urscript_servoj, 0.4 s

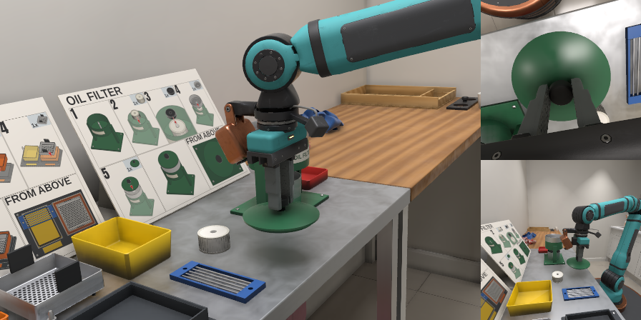R joints -21 -20 122 0 78 21, 421 140 98, 0 0 -100, 0 100 0, 27. Camera -23 837 401, 58 -77 -27, -81 -58 -6
servoj([-0.3713, -0.3469, 2.1325, -0.0034, 1.3576, 0.3708])
rq_move(193)

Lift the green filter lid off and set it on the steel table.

servoj([-0.3784, -0.3322, 2.2234, -0.0010, 1.2485, 0.3783])
rq_move(254)
